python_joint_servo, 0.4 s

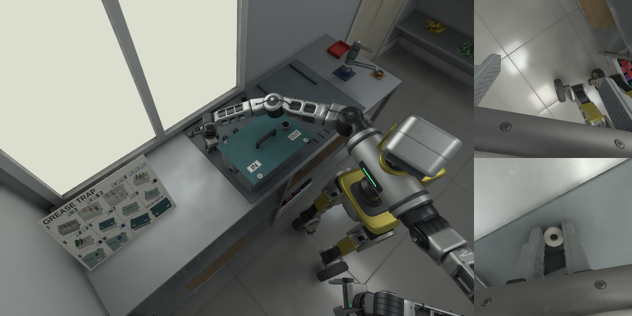R joints 74 50 -96 37 101 -65 -20, 529 -521 23, 11 1 -99, 9 -100 0, 21. L joints -14 112 20 124 110 -65 14, 381 291 263, 24 -19 -95, -43 -90 7, 110. Torso joints 469. Base. Camera 687 235 1219, -20 -47 -86, -93 36 1
right.servo_j([1.285, 0.875, -1.669, 0.646, 1.755, -1.134, -0.345])
right.gripper.move(0.021)
left.servo_j([-0.238, 1.950, 0.349, 2.160, 1.926, -1.127, 0.242])
left.gripper.move(0.110)
torso.move(0.469)
base.move(0.000, 0.000, 0.000)

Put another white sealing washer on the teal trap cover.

right.servo_j([1.390, 0.961, -1.664, 0.799, 1.695, -1.222, -0.264])
right.gripper.move(0.015)
left.servo_j([-0.235, 1.947, 0.347, 2.161, 1.925, -1.129, 0.242])
